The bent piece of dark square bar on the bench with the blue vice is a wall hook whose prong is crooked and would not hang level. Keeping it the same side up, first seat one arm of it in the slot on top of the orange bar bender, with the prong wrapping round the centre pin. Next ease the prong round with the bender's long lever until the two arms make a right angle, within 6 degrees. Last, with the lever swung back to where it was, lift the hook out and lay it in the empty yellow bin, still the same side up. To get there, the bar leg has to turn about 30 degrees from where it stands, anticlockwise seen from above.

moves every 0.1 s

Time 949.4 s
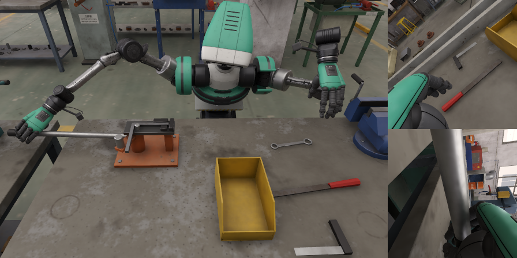C539 R335663435430570490496482402000t517542622i521557624m504557624r487561622l473562609e430602513 L604617425500600500499500600096t515512623i521394624m504394625r487393622l472396602e642634486

R498500547505514499500t498491503
R500499537504512499500t498488503
R501500526503509498500r500498499
R501500519503507499500t500499500
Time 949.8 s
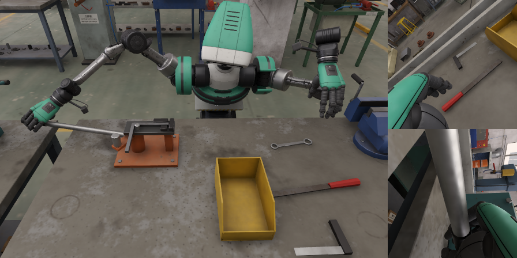C539 R335663452430572505480487403012t515532625i521560626m504560625r487561622l473562609e434595517 L604617425500600500499500600096t515512623i521394624m504394625r487393622l472396602e642634486

R502501517503506499500t500502500e509492497
R502501518502505499500e506493503
R501500514501504499500e503495504
R500500507e502498501
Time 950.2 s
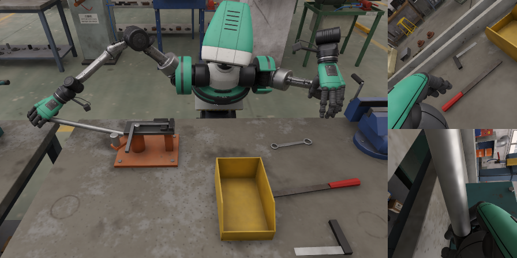C539 R336663458432572512473490404011t515534625i521560626m504560625r487560622l473562609e437592518 L604617425500600500499500600096t515512623i521394624m504394625r487393622l472396602e642634486

Re501499500
hold
hold
Rr501499500
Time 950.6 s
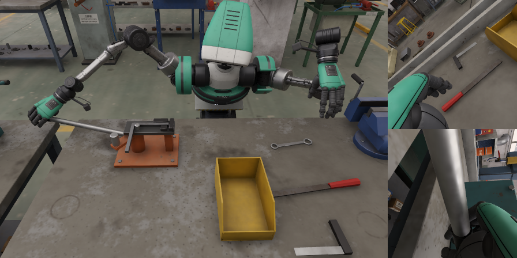C539 R336663459432572513472491404011t515534625i521560626m504560625r487560621l473562609e437592518 L604617425500600500499500600096t515512623i521394624m504394625r487393622l472396602e642634486

hold
Rt500501499 L500498500
R500500500 L500495501
R500501500e496496503 L500493502e498495500
Rr499500500e492494505 L500490502e498492502
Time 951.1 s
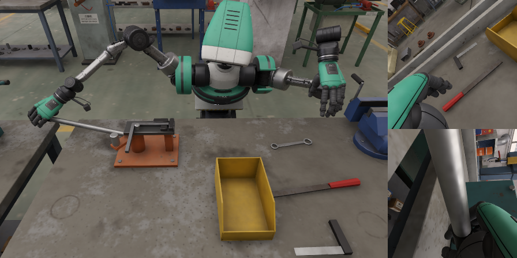C539 R336664459432572513472491404010t515534624i521560626m504560625r488559622l473562609e436592518 L604615425500600500499500600096t515512623i521394624m504394625r487393622l472396602e641633486

Re491492507 L499487502499500500500e498489503
Re490493506 L500488501e497489503
Re489492507 L500486500e497486503
Re487492508 L500484500e496484504
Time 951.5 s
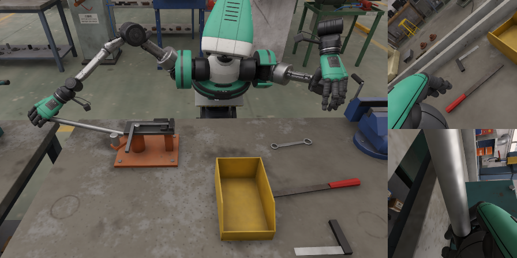C539 R336664459432572513472491404010t515534624i521560626m504560625r487560622l473562609e432588521 L604609426500600499499501600096t515512623i521394624m504394625r487393622l472396602e640627488

R500501500e486492509 L500482501e496482504
Rt500500501e485492509 L500480501e496481505
Re485492509 L500480500e496479505
Re485493508 L500479500e495479505
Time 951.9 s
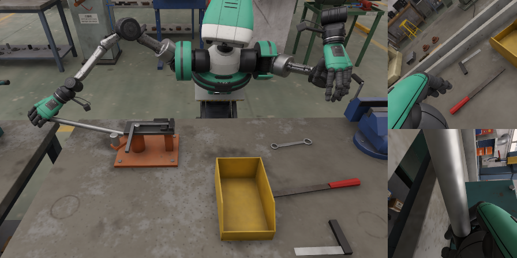C539 R336664459432572513472491405011t515534625i521560626m504560625r487560622l473562609e427585525 L604600426500600499499501600096t515512623i521394624m504394625r487393622l472396602e638619489

Re486494508 L500479500e495478505
Re487495507 L500479500e495478505
R500500499t500501499e488496507 L500479499e495478504
Re489496506 L500478499e494479504
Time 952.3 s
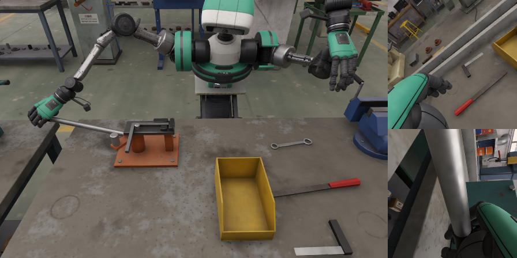C539 R336664459432572513472491404011t515534625i521560626m504560625r487560622l473562609e421582528 L604591426500600500499500600096t515512623i521394624m504394625r487393622l472396602e636609491

Re490496506 L500479500e495478504
Re490497505 L500479500e495479505
Rt500501500e491497505 L500481500e496480504
R501499500e492497505 L500482499e496480505
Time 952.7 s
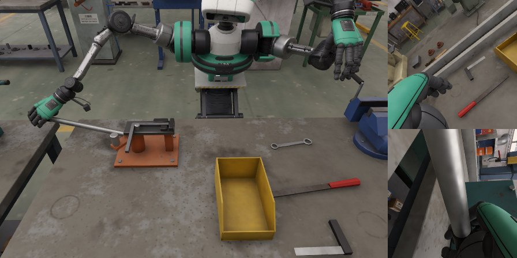C539 R336664459432572513472491404011t515534624i521560626m504560625r487560622l473562609e417580530 L604582426500600499499501600096t515512623i521394624m504394625r487393622l472396602e633600493

Re493498504 L501484499e497482505
Re494499503 L501486499e496484504
R500499500e496499502 L500488500e496487502
Re497499502 L500489500e496489501
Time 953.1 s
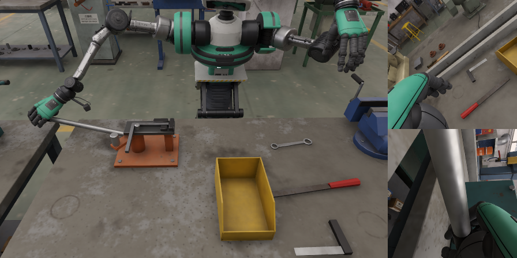C539 R336663459432572513472491404011t515534624i521560626m504560625r487560622l473562609e415579531 L604575426500600499499501600096t515512623i521394624m504394625r487393622l472396602e632593495

L501492499501500500500
R500498499e499499501 L500492499e496493499
Le497496499
L500496500
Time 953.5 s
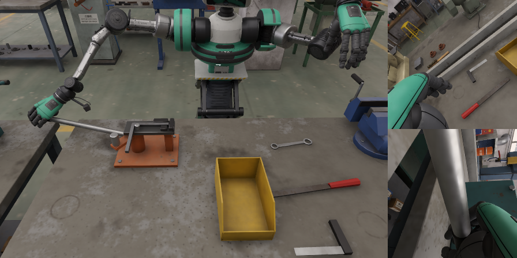C539 R336664459432572513472491404010t515534624i521560626m504560625r487560622l473562609e414579532 L604573425500600500499500600096t515512623i521394624m504394625r487393622l472396602e630590495

hold
hold
hold
R502499513501504499500
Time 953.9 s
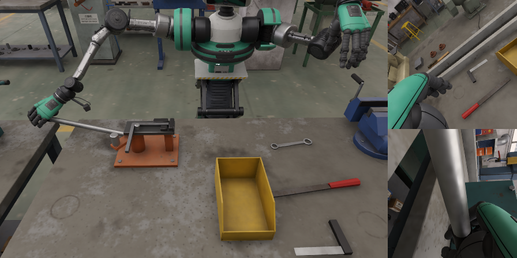C539 R336664459432572513472491405010t515534624i521560626m504560625r487560622l473562609e414579532 L604573425500600500499500600096t515512623i521394624m504394625r487393622l472396602e630590495

R504499526502508497500
R507498537503511496500
R511498542504513495500
R518500544504513493500
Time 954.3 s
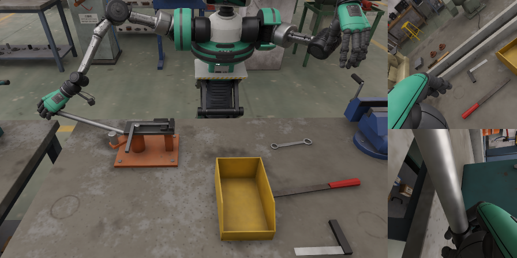C539 R340664475440576527456497410010t515535624i521560626m504560625r487561622l473562609e416571535 L604573425500600500499500600096t515512623i521394624m504394625r487393622l472396602e630590495

R524500541503511491500r501499499
R528501538502510490500
R530501536501510489500
R533501535501510488500
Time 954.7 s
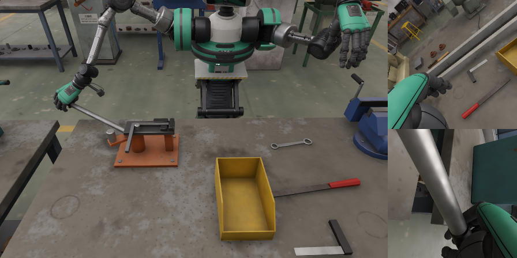C539 R353664492457583536444506418010t515535624i521560626m504560625r488560621l472563609e421559538 L604573425500600500499500600096t515512623i521394624m504394625r487393622l472396602e630590495

R535501532500510488500r499500501
R536501530500511488500l501498500
R537501529500511488500e511482512
R538501527499511488500e505487525
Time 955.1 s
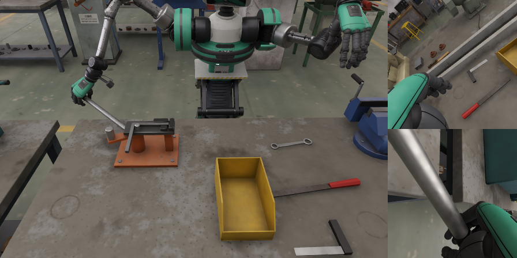C539 R367665503475588540434515426010t515535624i521560626m504560625r487560622l472563610e426550542 L604573425500600500499500600096t515512623i521394624m504394625r487393622l472396602e630590495

R540501525499511488500l501498499e502491531
R541500522499512490500e502493528
R543500517500513491500e501497527
R545500512501513493500e501499521
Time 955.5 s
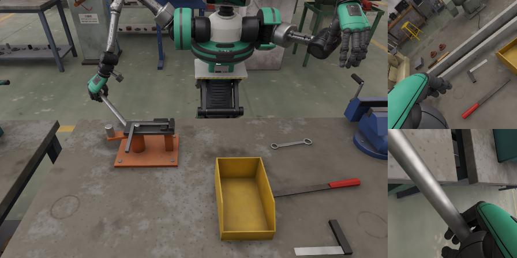C539 R386665512495591540425523438010t515535624i521560626m504560625r487560622l473562609e427547555 L604573425500600500499500600096t515512623i521394624m504394625r487393622l472396602e630590495

R547500507502513494500e498503519
R547499504502513494500e498503513
R547499502501513494500e499501505
R547499499501514495500
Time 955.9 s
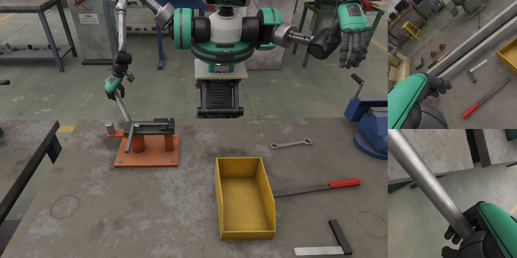C539 R409665514513590541416532456010t515535624i521560626m504560625r487560622l472562609e427547561 L604573425500600500499500600096t515512623i521394624m504394625r487393622l472396602e630590495

R546499496501514495500
R546500494501514494500
R546499491500515494500
R545499490499515494500 L500500500
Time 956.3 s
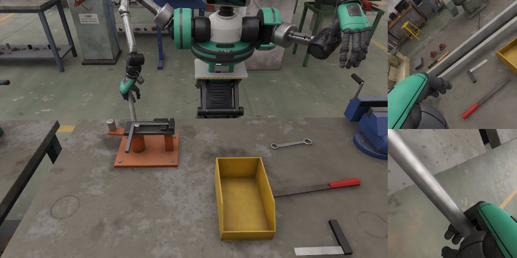C539 R430665511528589537411539475010t515535624i521560626m504560625r487560622l473562609e424550558 L604573425500600500499500600096t515512623i521394624m504394625r487393622l472396602e630590495

R543499490499514495500
R535499493500512497500
R525500498500509498500
R514500500500505499500l501499500
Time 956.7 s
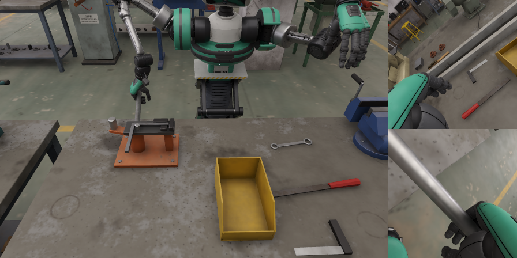C539 R441665508537587531410542489011t515535624i521562626m504560625r487560622l472567609e421554555 L603573425500600500499500600096t515512623i521394624m504394625r487393622l472396602e630590495

hold
Ri500497499l501494500
R509499502i500496499l501493500 L506501501
R508499501i500495499l502491500 L506501501
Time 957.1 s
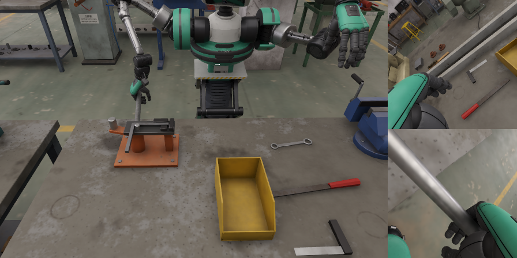C539 R441665508539587531411543489011t515535624i521562626m504560625r487560622l471568610e421555555 L603573425500600500499500600096t515512623i521394624m504394625r487393622l472396602e630590495

R498499501500496502500t500499500l502490499 L505500501
R488499501500493502500i500495499l503488499 L503500500
R488498500500494503500l503490498 L503500500
Ri500501500 L501500500
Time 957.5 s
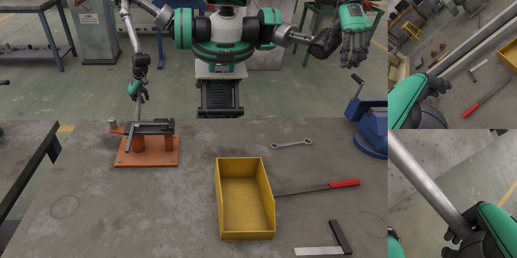C539 R438664508535587533411543483009t515534624i521557625m504560625r487560622l474557609e422554556 L605573425500600500499500600096t515512623i521394624m504394625r487393622l472396602e631590495

Rl500500499
Ri500502500l500501500
Rl499505501
Rl499505501
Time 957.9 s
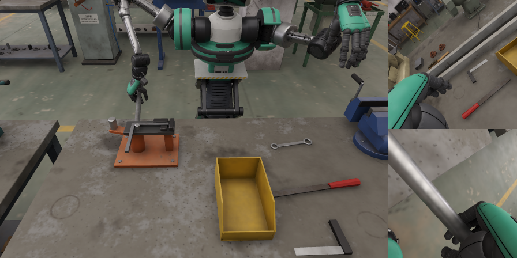C539 R437665508535588533411542483010t515534624i521559625m504560625r487560622l474559609e422553556 L604573425500600500499500600096t515512623i521394624m504394625r487393622l472396602e630590495

Rt500494500i500507500m500506500r500507500l499509501
Rt500489500i500512500m500512500r501510499l499512500
Rt500484500i500517500m500516500r500515500l500513501
Rt500487500m500512500r500512500l500513500
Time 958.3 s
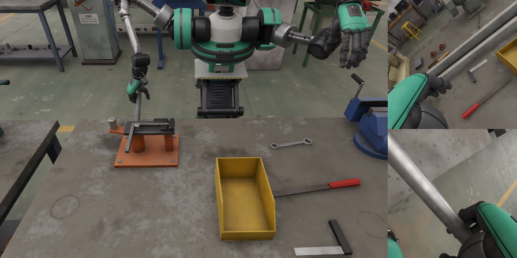C539 R437665508535588533411542483037t515521624i521573625m504574625r487572622l473574610e422553556 L604573425500600500499500600096t515512623i521394624m504394625r487393622l472396602e630590495

Rr500508500l500509500
Rr500504500
L500500500
hold
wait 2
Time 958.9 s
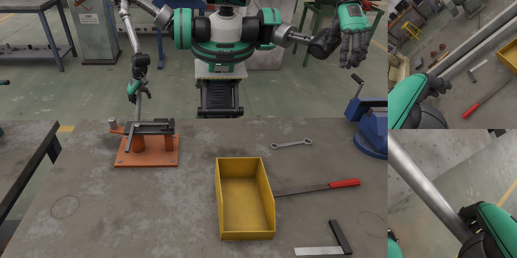C539 R437665508535588533411542483046t515516624i521577625m504577625r487578622l473580610e422553556 L604573425500600500499500600096t515512623i521394624m504394625r487393622l472396602e630590495

R496489496
R491477492
R489470489
R488468488t500498500i500503500m500503500r500503500l500503500
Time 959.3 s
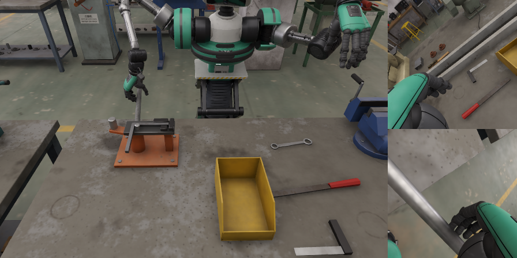C539 R434657505535588533411542483046t515516624i521577625m504577625r487578622l473580610e424551560 L604573425500600500499500600096t515512623i521394624m504394625r487393622l472396602e630590495

R489468482
R491469477t500498500r500502500
R495476477
R498484481
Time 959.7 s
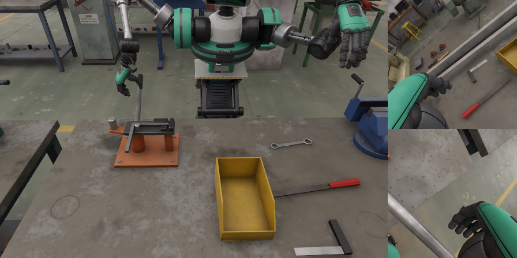C539 R430644496535588533411542483051t515514624i521580625m504580625r487581622l473583610e424550560 L604573425500600500499500600096t515512623i521394624m504394625r487393622l472396602e630590495

R499492489500500499500
hold
R500500500
L500499501
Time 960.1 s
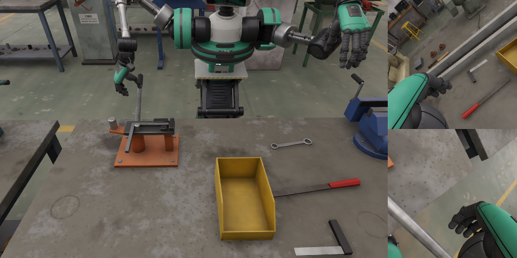C539 R430642493535587534411543483051t515514624i521580625m504580625r487581622l473583610e423551558 L604573425500600500499500600096t515512623i521394624m504394625r487393622l472396602e630590495

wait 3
R500500500
hold
hold
R500500500t500499500i500502501
Rt500494501i500508502m500504501r500494498l500498500
Rt500485501i501515501m501513501r501477488l502482498
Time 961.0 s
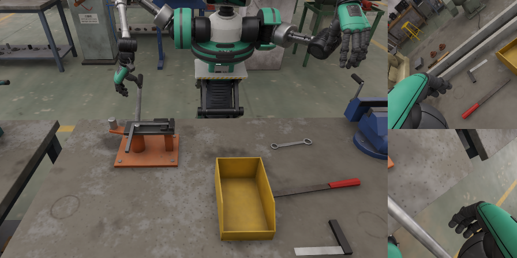C539 R430642493535587533411543483059t515510625i521586627m504583626r487577620l473581610e423551558 L604573425500600500499500600096t515512623i521394624m504394625r487393622l472396602e630590495

Rt500479499i502520499m502521501r502461465l505462483
Rt500481498m502521500r502468452l506460462
Ri501510498m501513499r502485460l504477456
Rr501498479l501494471
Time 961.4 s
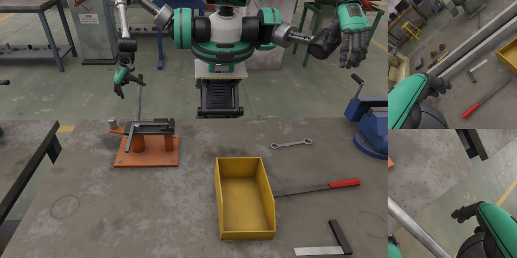C539 R430642493535587533411543483096t515489623i523605625m506605626r490540570l479538568e423551558 L604573425500600500499500600096t515512623i521394624m504394625r487393622l472396602e630590495

Rl500500489
hold
Rl501500498e496506502
Re487519506
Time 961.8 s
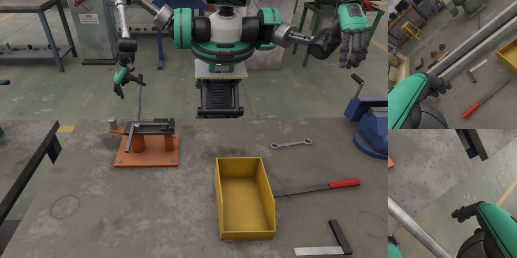C539 R430642493535587534411543483096t515488623i523605625m506606626r490540566l479538562e423552559 L604573425500600500499500600096t515512623i521394624m504394625r487393622l472396602e630590495

R499500501e481530508
Rl500500499e481534508
Re483535506
Re486533504
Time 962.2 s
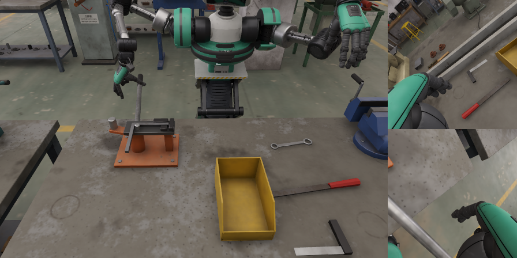C539 R430642493535587533411543482096t515488623i523605625m506606626r490540566l479538561e415566562 L604573425500600500499500600096t515512623i521394624m504394625r487393622l472396602e630590495

Rl500501499e489530503
Re491528502
Re493526501
Re494524501
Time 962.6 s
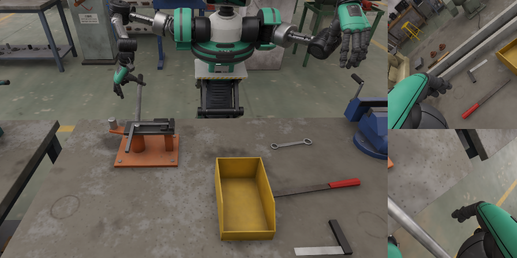C539 R430642493535587533411543482096t515488623i523605625m506606626r490540566l479539560e411578564 L604573425500600500499500600096t515512623i521394624m504394625r487393622l472396602e630590495

Re496520499
R500500500e497518498
Re497517500
hold
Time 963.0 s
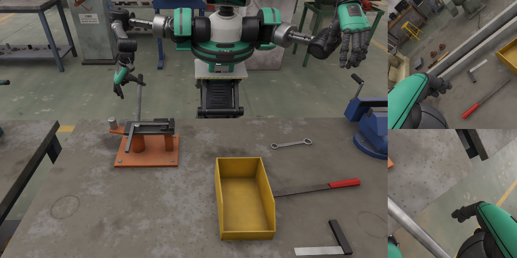C539 R430642493535587533411542482096t515488623i523605625m506606626r490540566l479539560e409586564 L604573425500600500499500600096t515512623i521394624m504394625r487393622l472396602e630590495

hold
hold
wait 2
Re500506498
Re499510499
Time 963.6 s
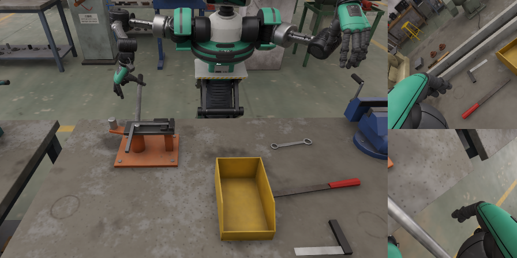C539 R430643493535587534411542482096t515488623i523605625m506606626r490540566l479539560e409587563 L604573425500600500499500600096t515512623i521394624m504394625r487393622l472396602e630590495

Re499511499
Re499511499
hold
Re499509500
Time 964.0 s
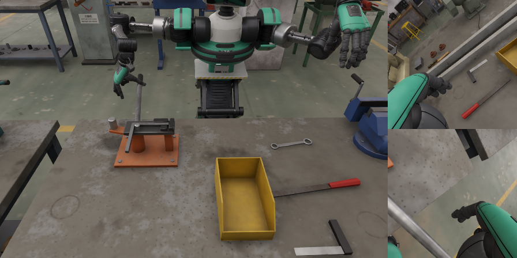C539 R430642493535588533411542482096t515488623i523605625m506606626r490540566l479539560e409592563 L604573425500600500499500600096t515512623i521394624m504394625r487393622l472396602e630590495

hold
Rt500503501i501499501e499510498
R502497493500501501500t500510502i501493501m500494500
R504491481499502503500t500515501i500489501m500489500
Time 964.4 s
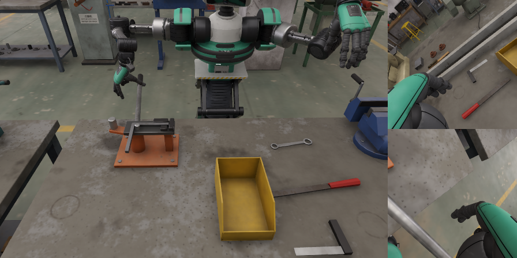C539 R430642492535588533411542483096t515492624i524602625m506605625r490540566l479539560e409595561 L604573425500600500499500600096t515512623i521394624m504394625r487393622l472396602e630590495

R506486471498503505500t500513500i500488500m500489500
R508483465497503506500t500509500i500489500m500489500
R508484464497503506500t500510500i500489500m500488500
R507487469498503506500t500513500i500489500m500488500e505491467 Le500500499
